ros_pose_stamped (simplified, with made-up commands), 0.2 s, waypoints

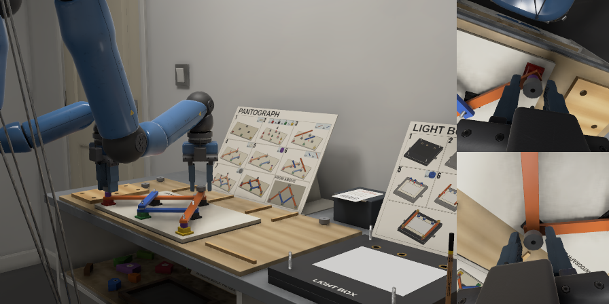R 492 -64 907, 0 0 -100, -79 62 0, 35. L 306 117 906, 0 0 -100, -15 99 0, 35. Base. Camera -429 -1256 1248, 64 75 -16, 76 -65 -1
right_pose: {position: {x: 0.4917, y: -0.0641, z: 0.9067}, orientation: {x: 0.436, y: -0.900, z: 0.000, w: 0.001}}
right_gripper: {position: 0.0355}
left_pose: {position: {x: 0.3059, y: 0.1173, z: 0.9057}, orientation: {x: 0.075, y: -0.997, z: -0.001, w: 0.000}}
left_gripper: {position: 0.0354}
base: {forward: 0.0000, left: 0.0000, turn_left: 0.000}

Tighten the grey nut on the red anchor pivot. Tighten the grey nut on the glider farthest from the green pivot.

right_pose: {position: {x: 0.4922, y: -0.0638, z: 0.9072}, orientation: {x: 0.641, y: -0.768, z: 0.000, w: 0.001}}
left_pose: {position: {x: 0.3056, y: 0.1174, z: 0.9062}, orientation: {x: 0.310, y: -0.951, z: -0.001, w: 0.000}}
base: {forward: 0.0006, left: 0.0000, turn_left: -0.001}
